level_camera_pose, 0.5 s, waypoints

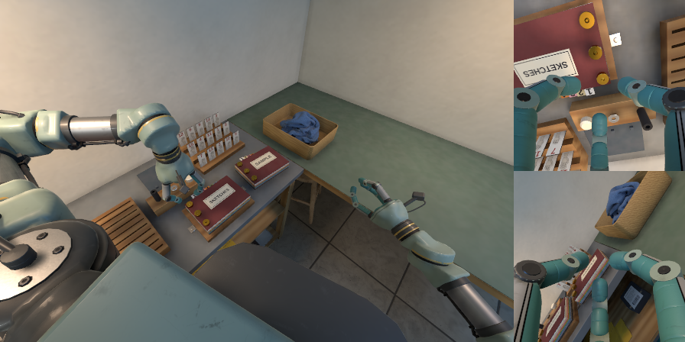R 332 505 383, -39 2 92, 10 99 2, 26, tips 0 -21 146, 18 10 146, -18 11 146. L -214 485 346, 0 100 0, -48 0 -88, 44, tips 0 30 147, 26 -15 147, -26 -15 146. Base. Head 28 48. Camera 647, 0 75 66, 100 0 0
R583626346461502592510599502026t500500500i500500500m500500500 L447621336500600500452500412044t500500500i500500500m500500500 B500500500 E500500

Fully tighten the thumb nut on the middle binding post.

done
